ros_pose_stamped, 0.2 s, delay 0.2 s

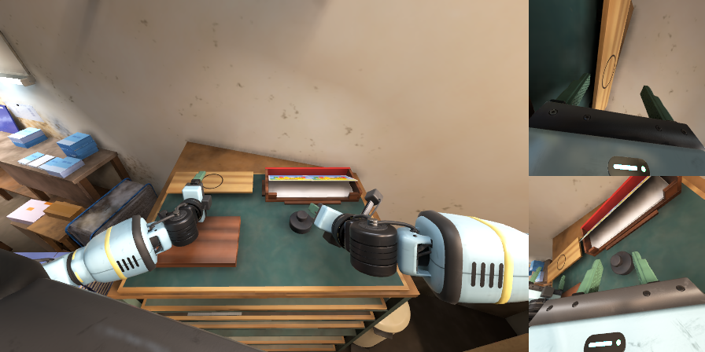R 503 -41 991, 75 31 -58, 7 -92 -40, 53. L 559 348 933, 93 25 -28, 27 7 96, 90. Base. Head 15 41. Camera 130 21 1422, 73 19 -66, 26 -97 0
right_pose: {position: {x: 0.5029, y: -0.0408, z: 0.9912}, orientation: {x: -0.888, y: 0.053, z: -0.411, w: 0.199}}
right_gripper: {position: 0.0533}
left_pose: {position: {x: 0.5594, y: 0.3484, z: 0.9335}, orientation: {x: 0.488, y: 0.633, z: 0.478, w: 0.363}}
left_gripper: {position: 0.0904}
base: {forward: 0.0000, left: 0.0000, turn_left: 0.000}
head: {pan: 0.259, tilt: 0.720}

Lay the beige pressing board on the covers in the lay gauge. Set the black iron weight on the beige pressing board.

right_pose: {position: {x: 0.4902, y: -0.0246, z: 0.9860}, orientation: {x: -0.895, y: -0.064, z: -0.416, w: 0.145}}
right_gripper: {position: 0.0563}
left_pose: {position: {x: 0.5596, y: 0.3486, z: 0.9339}, orientation: {x: 0.488, y: 0.633, z: 0.479, w: 0.363}}
